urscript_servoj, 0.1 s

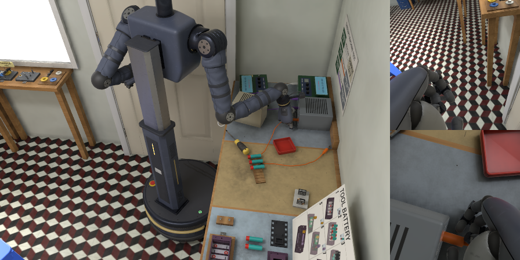R joints -11 15 27 99 5 -83 149, 363 -524 33, 67 -15 -73, -73 -29 -62, 12, tips 17 28 106, 17 66 108, 7 44 73, -10 41 63, -22 40 57. L joints -56 4 4 134 -35 -94 149, 93 393 84, 28 31 -91, 74 -67 0, 11, tips 17 -28 106, 18 -66 108, 7 -43 74, -10 -40 66, -21 -39 60. Torso joints 838. Base. Camera -1009 -1029 1311, 55 48 -68, 60 -79 -7
servoj([-0.1978, 0.2636, 0.4787, 1.7281, 0.0890, -1.4546, 2.6009]) # right
rq_move(223) # right
set_thumb([0.017, 0.028, 0.106]) # right
set_index([0.017, 0.066, 0.108]) # right
set_middle([0.007, 0.044, 0.073]) # right
set_ring([-0.010, 0.041, 0.063]) # right
set_little([-0.022, 0.040, 0.057]) # right
servoj([-0.9781, 0.0696, 0.0705, 2.3377, -0.6122, -1.6392, 2.6080]) # left
rq_move(224) # left
set_thumb([0.017, -0.028, 0.106]) # left
set_index([0.018, -0.066, 0.108]) # left
set_middle([0.007, -0.043, 0.074]) # left
set_ring([-0.010, -0.040, 0.066]) # left
set_little([-0.021, -0.039, 0.060]) # left
set_torso([0.838])
set_base([0.000, 0.000, 0.0000])

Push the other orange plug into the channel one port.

servoj([-0.2102, 0.2586, 0.4890, 1.7922, 0.0913, -1.5056, 2.5990]) # right
rq_move(224) # right
set_index([0.017, 0.065, 0.108]) # right
set_middle([0.007, 0.044, 0.074]) # right
set_ring([-0.010, 0.041, 0.064]) # right
set_little([-0.022, 0.040, 0.059]) # right
servoj([-0.9786, 0.0699, 0.0714, 2.3374, -0.6109, -1.6381, 2.6082]) # left
set_index([0.017, -0.066, 0.107]) # left
set_middle([0.007, -0.044, 0.074]) # left
set_little([-0.021, -0.039, 0.059]) # left
set_base([0.000, 0.000, 0.0002])
